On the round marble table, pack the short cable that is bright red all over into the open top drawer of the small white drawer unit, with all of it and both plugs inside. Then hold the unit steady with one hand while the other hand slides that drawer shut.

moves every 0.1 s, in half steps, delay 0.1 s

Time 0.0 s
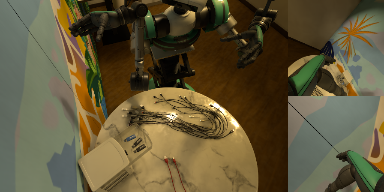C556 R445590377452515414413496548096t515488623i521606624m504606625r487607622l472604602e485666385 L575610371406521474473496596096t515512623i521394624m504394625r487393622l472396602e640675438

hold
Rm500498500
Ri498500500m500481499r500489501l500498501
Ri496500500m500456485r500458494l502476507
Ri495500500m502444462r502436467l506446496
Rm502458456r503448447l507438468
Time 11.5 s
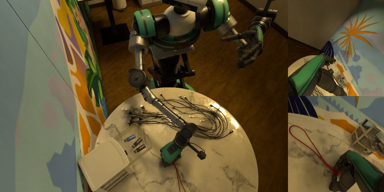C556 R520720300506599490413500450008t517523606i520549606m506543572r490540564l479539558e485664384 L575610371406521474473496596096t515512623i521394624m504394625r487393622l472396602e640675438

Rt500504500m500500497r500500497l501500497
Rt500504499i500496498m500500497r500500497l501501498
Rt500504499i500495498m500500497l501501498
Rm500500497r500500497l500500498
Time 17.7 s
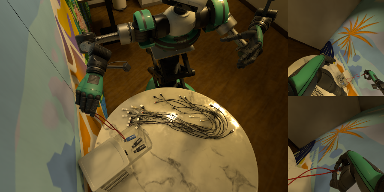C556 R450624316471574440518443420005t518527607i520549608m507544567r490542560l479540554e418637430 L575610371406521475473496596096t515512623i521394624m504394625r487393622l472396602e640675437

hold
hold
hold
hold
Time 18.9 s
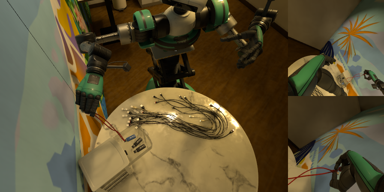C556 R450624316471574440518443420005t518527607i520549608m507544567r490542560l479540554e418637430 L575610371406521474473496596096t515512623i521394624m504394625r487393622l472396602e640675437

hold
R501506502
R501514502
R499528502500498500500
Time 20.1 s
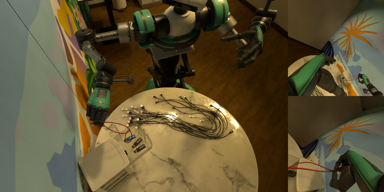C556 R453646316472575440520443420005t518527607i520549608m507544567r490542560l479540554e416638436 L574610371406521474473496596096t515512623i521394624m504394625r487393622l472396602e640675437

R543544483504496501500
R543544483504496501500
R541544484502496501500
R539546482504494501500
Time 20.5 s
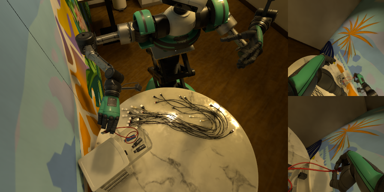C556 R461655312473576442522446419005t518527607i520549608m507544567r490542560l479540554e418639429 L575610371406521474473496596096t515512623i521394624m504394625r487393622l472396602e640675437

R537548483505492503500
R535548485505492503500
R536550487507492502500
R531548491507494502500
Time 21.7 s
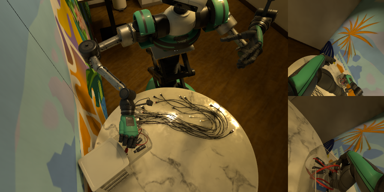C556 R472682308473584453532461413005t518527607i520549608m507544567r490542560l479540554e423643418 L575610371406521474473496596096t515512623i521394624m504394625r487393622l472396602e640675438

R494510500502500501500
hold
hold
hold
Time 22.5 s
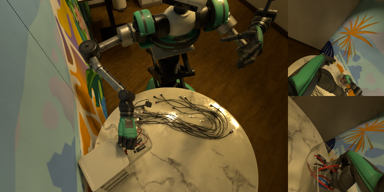C556 R472684308472584454532463413004t518530606i520553607m507544570r490542561l479540556e423644418 L575610371406521474473496596096t515512623i521394624m504394625r487393622l472396602e640675438

Rt500503500i498509501m500499505r500500502l500500504
Rm500500502l500500502
Rm500500501r500500502
hold
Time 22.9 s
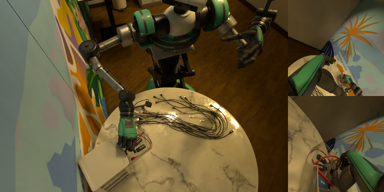C556 R472684308472584454532463413005t518532606i518562608m507544574r490542564l479539559e423643418 L575610371406521474473496596096t515512623i521394624m504394625r487393622l472396602e640675438

hold
Rt497496505i501496501r500499501
Rt492490511i503492502
Rt492489511
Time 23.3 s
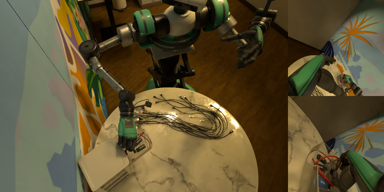C556 R472684308472584454532463413008t515528611i519559609m507544574r490541565l479539559e423643418 L575610371406521474473496596096t515512623i521394624m504394625r487393622l472396602e640675438

Rt493488509i502497503
Rt496490505i500501503
Rt497492504i500502504
Rt498494503i500503504
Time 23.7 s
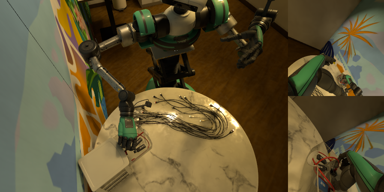C556 R472684308472584454532463413020t508515621i521556613m507544574r490541565l479539559e423643418 L575610371406521474473496596096t515512623i521394624m504394625r487393622l472396602e640675438

Rt499495502i500503504
Rt499496502i500504504
Rt500497501i500504504
Ri500504503
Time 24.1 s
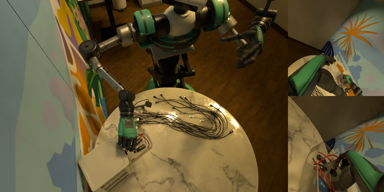C556 R472684308472584454532463413029t506509624i521561618m507544574r490541565l479539559e423643418 L575610371406521474473496596096t515512623i521394624m504394625r487393622l472396602e640675438

Ri500504503
Ri500504503
Ri500504503
Ri500504503
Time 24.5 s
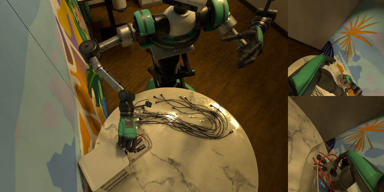C556 R472684308472584454532463413032t506509624i521567622m507544574r490541565l479539559e423643418 L575610371406521474473496596096t515512623i521394624m504394625r487393622l472396602e640675438

Ri500505503
Ri500505502
hold
hold
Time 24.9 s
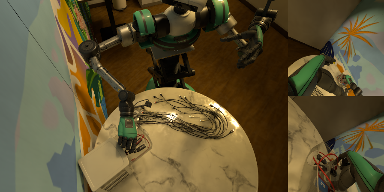C556 R472684308472584454532463413035t506508624i521572625m507544574r490541565l479539559e423643418 L575610371406521474473496596096t515512623i521394624m504394625r487393622l472396602e640675438

hold
hold
R501496502
R501490504
R504478507498502499500
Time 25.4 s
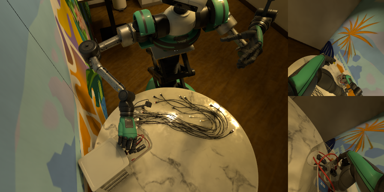C556 R472683309472584454532463413035t506508624i521573625m507544574r490541565l479539559e423643418 L575610371406521474473496596096t515512623i521394624m504394625r487393622l472396602e640675438

R507468510495502497500
R507456515495504497500
R501448518495504497500
R493438525493504498500
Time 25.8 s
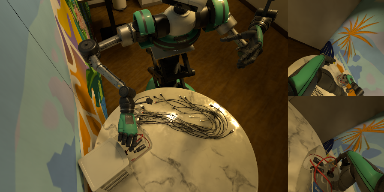C556 R473677311473583452530460414035t506508624i521573625m507544574r490541565l479539559e422642420 L575610371406521475473496596096t515512623i521394624m504394625r487393622l472396602e640675438

R488432531494504500500
R486434531496504499500
R489444526496504499500
R491462517498502499500
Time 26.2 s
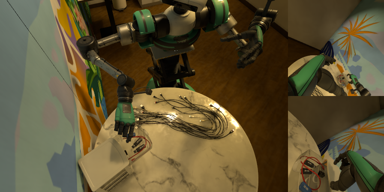C556 R471664316472582449527456414035t506508624i521573625m507544574r490541565l479539559e419640426 L575610371406521475473496596096t515512623i521394624m504394625r487393622l472396602e640675438

R495476512
R497488505
hold
hold
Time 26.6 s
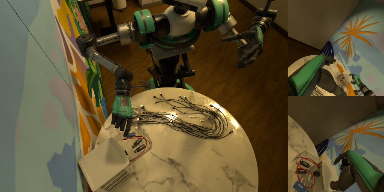C556 R470659318472581449527455415035t506508624i521573625m507544574r490541565l479539559e419640427 L575610371406521475473496596096t515512623i521394624m504394625r487393622l472396602e640675438

hold
hold
hold
hold
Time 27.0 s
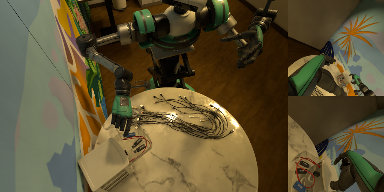C556 R470659318472581449527455415035t506508624i521573625m507544574r490541565l479539559e419640427 L575610371406521474473496596096t515512623i521394624m504394625r487393622l472396602e640675438

hold
hold
hold
hold
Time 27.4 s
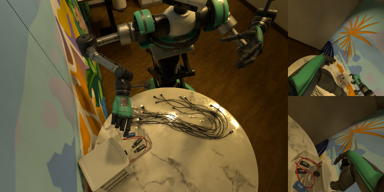C556 R470659318472581449527455415035t506508624i521573625m507544574r490541565l479539559e419640427 L575610371406521474473496596096t515512623i521394624m504394625r487393622l472396602e640675438

R500498500 L500500500
L500504500
R501496502e500512500 L500512500e503512497
Re499520498 L502518499e504520493
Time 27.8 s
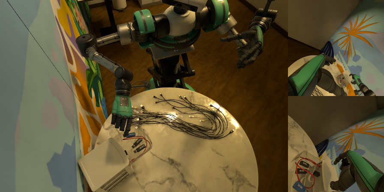C556 R470659318472581449527455415035t506508624i521573625m507544574r490541565l479539559e419640427 L575611371406521474473496596096t515512623i521394624m504394625r487393622l472396602e640676438

Re501528496 L501526498e505528488
R499494498498502499500e501530496 L501526498500500500500e504528486
Re502536493 L499532498e506536486
Re502540491 L500536500e507540483
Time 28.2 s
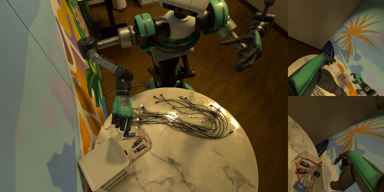C556 R470659318472581448526454415035t506508624i521573625m507544574r490541565l479539559e419646426 L575617370406522475473495596096t515512623i521394624m504394625r487393622l472396602e641682436

Re503544489 L500540500e507544481
Re504548486 L502544499e508548479
Re505552482 L502544499e509548474
Re506556479 L500544500502500501500e508550472
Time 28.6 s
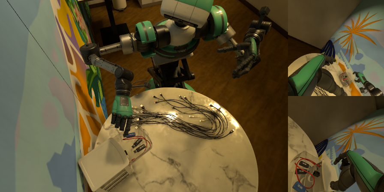C556 R470659318472581448526454415035t506508624i521573625m507544574r490541565l479539559e420655423 L575625370406522474473495596096t515512623i521394624m504394625r487393622l472396602e643692432

Re508556477 L500544500e509550474
Re507552475 L498544501e510548476
Re509552474 L501544502e510548476
Re510552470 L501542502e509548474
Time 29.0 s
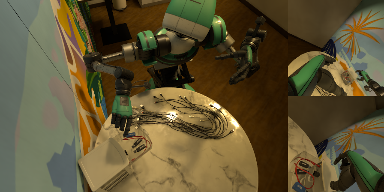C556 R470659318472581448526454415035t506508624i521573625m507544574r490541565l479539559e421666419 L575635370406521475473494596096t515512623i521394624m504394625r487393622l472396602e644702427

Re511554467 L501540502e510544470
Re511552467 L499536502e510540470
R500500500e512546469 L499530502498500499500e509534474
R500500500e508536472 L499524502e506528479
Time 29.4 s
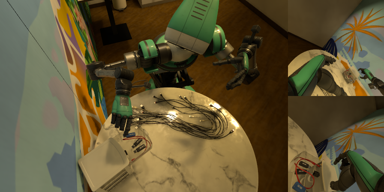C556 R470659318473581448526454415035t506508624i521573625m507544574r490541565l479539559e423677412 L575643370406521474473494596096t515512623i521394624m504394625r487393622l472396602e646710421

R498502501501500502500e508528477 L499520504e506522486
R500502500e507522481 L497516505e505518490
Re504516486 L499510502e507510494
L499504502e505504496
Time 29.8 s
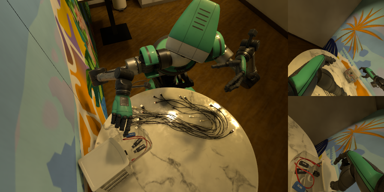C556 R470659318472581448526455415035t506508624i521573625m507544574r490541565l479539559e425681408 L575646371406521474473495596096t515512623i521394624m504394625r487393622l472396602e647713418

hold
hold
L500500500
hold
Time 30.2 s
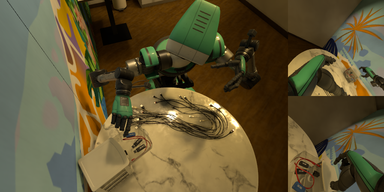C556 R470659318472581448526455415035t506508624i521573625m507544574r490541565l479539559e425682408 L574646371406521474473496596096t515512623i521394624m504394625r487393622l472396602e648713418

hold
Ri500501500
Rt518508502i501511501m499500508r500500502
Rt547529496i502535496m498513535r499501521l501497506
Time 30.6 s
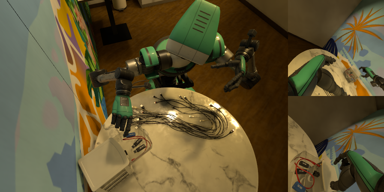C556 R470659318472581448526455415035t510510624i521575626m506544576r490541566l479539559e425682408 L575646371406521474473495596096t515512623i521394624m504394625r487393622l472396602e648713418

Rt560552481i504556482m497559550r496530550l496509532
Rt545568462i505552476m498602523r492582544l486546544
Rt505570454i503533479m500591496r493600510l479579521
Rt488547467i502515487r496575482l483573495
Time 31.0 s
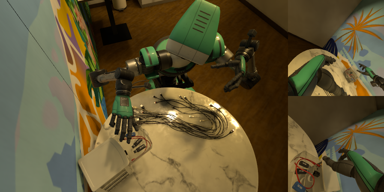C556 R470659318472581448526455415041t573579592i526635605m504635617r483612618l465579605e425682408 L575646371406521474473495596096t515512623i521394624m504394625r487393622l472396602e648713418

Rt485524483i501508492l492540483
Rt494507494m500507492r500509492l501511492
Rt496503498l502505495 Lt501500500i500499500
Rt497501500m500504496 Lt520488503i501493497m500496500r500499500
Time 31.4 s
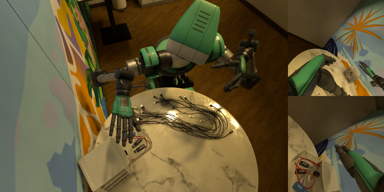C556 R470659318472581448526455415029t558603574i527643597m504652603r482645598l460620588e425682408 L575646371406521474473495596096t515512623i521394624m504394625r487393622l472396602e648713418

Lt550458495i502483492m500486497r499491497l499498499
Rt499500500 Lt559429477i504468479m500466488r498484494l495492495
Lt535411458i505470478m500466485r496471483l491486489
Lt495421455m500471482l490485486
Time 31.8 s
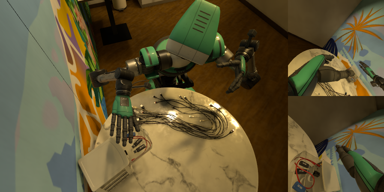C556 R470659318472581448526455415030t555604575i527643597m504653602r482645597l461623585e425682408 L575647371406521474473495596066t580446604i525368609m504363616r485376615l467389598e648713418

Lt478451471r498485489l493490490
Li501495495m501491491r498490491
Lt490493498i500496496r499493493l498497496
R498500501 L500502500498500499500i500497496l499498497
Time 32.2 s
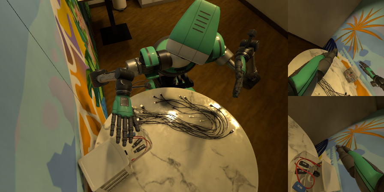C556 R470659318472581448526455415030t555604574i527643597m504653602r482645597l461623585e425682408 L575647371406521474473495596029t558397575i527359600m505347602r482357600l461379588e648713418

R496504499503500497500 L496504495497500497500i500497496l499498497
R489508497507502494500 L490510488496498493500t499499499l500498497
R477516494513502488500 L481520479495496485500
R468524491518504484500 L472530469491492478500
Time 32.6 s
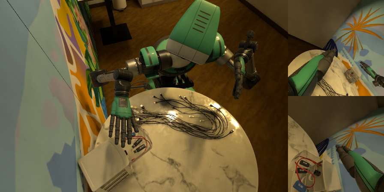C556 R468661318475584452524458413030t555604574i527643597m504653602r482645597l461623585e424682408 L573649368407526473471499596030t555396574i527356597m505346602r482355598l461379588e648713418

R458532485523504480500 L465540458489490470500
R453536483527506477500 L459544454486488467500
R451538483528506475500 L458546452485490465500
R452538485528506475500 L457544454485490465500
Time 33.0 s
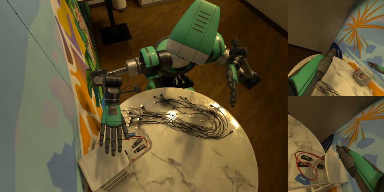C556 R459669315487594469515471406030t555604574i527643597m504653602r482645597l461623585e424682409 L565658359417542463467515593030t555396574i527356597m505346602r482355598l461379588e646710415

R454538485525504478500 L458542458486494467500
R461538487521504481500 L460540464484496467500
R472536490517504487500 L464538469484500469500
R482532495510504493500 L463532475484504469500
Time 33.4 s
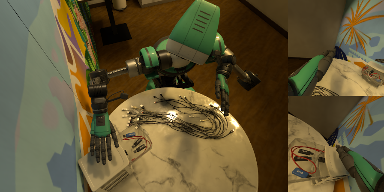C556 R452677313500599484509484402030t555604574i527643597m504653602r482645597l461623585e424683408 L558667351430556456470532590029t555396574i527356597m505346602r482355598l461379588e643708412

R491528498505502496500 L465528481484508469500
R496528501 L467526487484512469500
R500528500 L469524495485516471500
R500526500 L470520498485518471500
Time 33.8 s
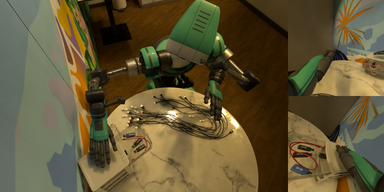C556 R451683313501599486508486401030t555604574i527643597m504653602r482645597l461623585e423683411 L551673348439565455485547587029t555396574i527356597m505346602r482355598l461379588e642707410

R502524501 L471518500485520471500
R501520502 L469518501485522471500e503484497
R500514500 L470518503485522471500
R500512500 L471518500485522471500
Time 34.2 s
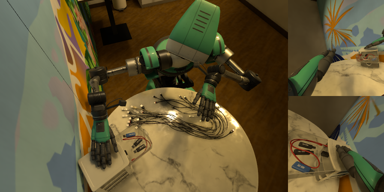C556 R451686313501599485508485401031t555604574i527644596m504656599r482645597l461623585e422683414 L546677348447572456508556582029t555396574i527356597m505346602r482355598l461379588e642704409

L471520500487522470500
Rm501496504 L469520501487522470500
Rm501496505 L469520501485522471500
Ri500499501 L469518501485520471500
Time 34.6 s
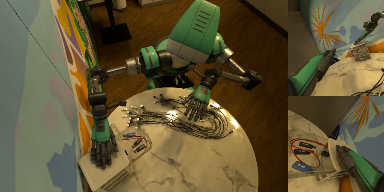C556 R451686313501599484508484402031t555604574i527644596m504656599r482646597l461623585e422683414 L540681348456578456532560573029t555396574i527356597m505346602r482355598l461379588e641701408

L469520501485520471500
Rm501495506r500499502 L470518503485522471500
Ri500499502m501494507 L469520501487522470500
L470520503487522470500
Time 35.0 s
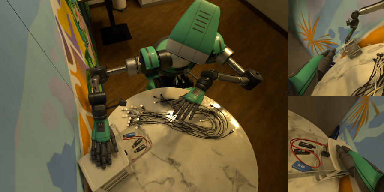C556 R451686313501599484508484402031t555604574i527644596m504656599r482646597l461623585e422683415 L534685349466582453555558561029t555396574i527356597m505346602r482355598l461379588e639697405

Rm501493507 L469520501486522473500
Ri500500499m501493508 L468522499486520473500e486476489
Ri499500500r500499501 L467526495489518476500
Ri500500499m501493508 L464532490490514480500
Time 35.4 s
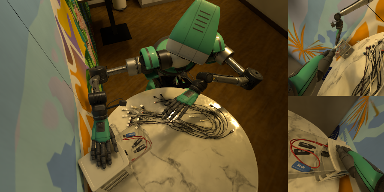C556 R451686313501599484508484402031t555604574i527644597m504655600r482645598l461623585e422683415 L528690348475583450572551547029t555396574i527356597m505346602r482355598l461379588e635693403

Ri500499501r500499500 L461544482494510487500
Ri500499500m501492508r500500499 L459548475496506493500
Rm501492509r500499499 L461548474
Ri500500501r500499500 L466544477
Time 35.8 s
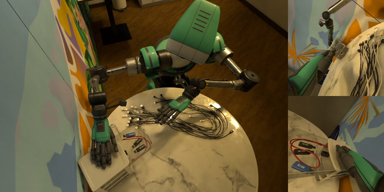C556 R451686313501599484508484402030t555604574i527643596m504655600r482645597l461623585e422683415 L520699344478583448578547541029t555396574i527356597m505346602r482355598l461379588e629695400

Ri500500501m501491509r500500501 L476532482
Rm501491509r500499502 L486520488
Rm501491509r500500501 L492508494
Ri500501499m501491510
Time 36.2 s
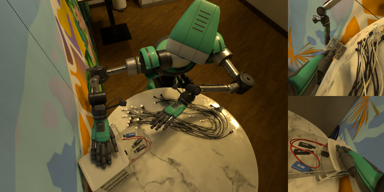C556 R451686313501599484508483402030t555604574i527643597m504654601r482645598l461623585e422683415 L517704342477583448578547541029t555396574i527356597m505346602r482355598l461379588e625698399

Ri500500499
Rm501490510
Ri500499500
Rm501490510 L494500495
